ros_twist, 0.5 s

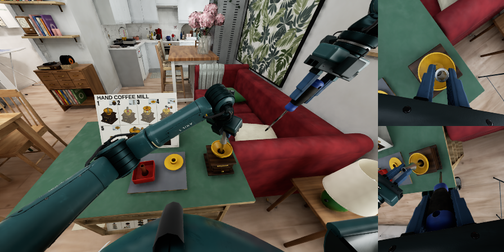R 412 -370 1236, 6 29 -96, -6 -96 -29, 33. L 459 -191 1066, 30 -35 -89, -76 -65 0, 19. Base. Head -6 40. Camera 114 -9 1408, 76 -8 -64, -11 -99 0

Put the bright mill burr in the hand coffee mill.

right_twist: {linear: {x: 0.000, y: 0.000, z: 0.000}, angular: {x: 0.00, y: 0.00, z: 0.00}}
right_gripper: {position: 0.000}
left_twist: {linear: {x: 0.002, y: -0.003, z: -0.016}, angular: {x: -0.02, y: 0.00, z: 0.00}}
left_gripper: {position: 0.000}
cmd_vel: {linear: {x: 0.000, y: 0.000}, angular: {z: 0.000}}
head: {pan: 0.00, tilt: 0.00}
